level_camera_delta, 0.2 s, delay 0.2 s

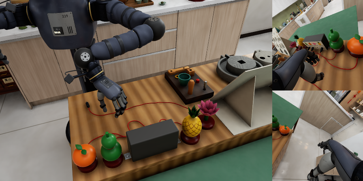R -480 331 551, 0 100 0, 1 0 -100, 96, tips 15 -12 123, 21 106 124, 4 106 125, -13 107 122, -28 104 102. L -133 538 543, -4 100 -8, -87 1 50, 42, tips 15 -18 124, 21 -76 125, 4 -75 125, -12 -76 122, -28 -78 109. Base. Camera 629, -4 63 78, 100 7 0

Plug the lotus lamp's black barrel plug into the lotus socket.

R500500500500500500500 L444503555501588500499t500500500i500499500m500500500r500500500l500500500 B500500500
